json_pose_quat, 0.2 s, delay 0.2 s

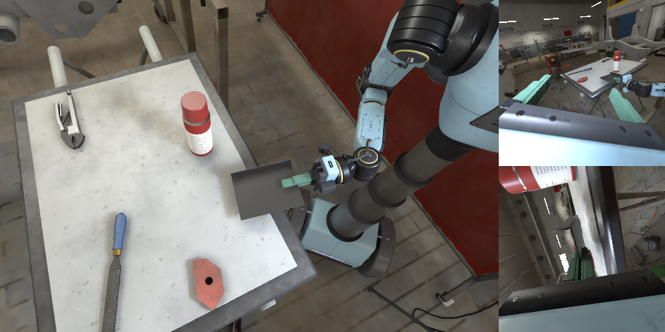R 261 -377 1085, 53 -83 -15, -9 13 -99, 2. L 399 93 1336, 19 -98 -7, -92 -15 -37, 110. Camera 577 -405 1714, -46 -11 -88, -33 94 6
{"right": {"position": [0.261, -0.377, 1.085], "rotation": [0.182, -0.215, 0.728, -0.625], "gripper": 0.002}, "left": {"position": [0.399, 0.093, 1.336], "rotation": [0.328, 0.466, -0.563, 0.598], "gripper": 0.110}}

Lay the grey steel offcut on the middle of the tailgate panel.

{"right": {"position": [0.273, -0.392, 1.097], "rotation": [0.165, -0.197, 0.747, -0.613], "gripper": 0.000}}
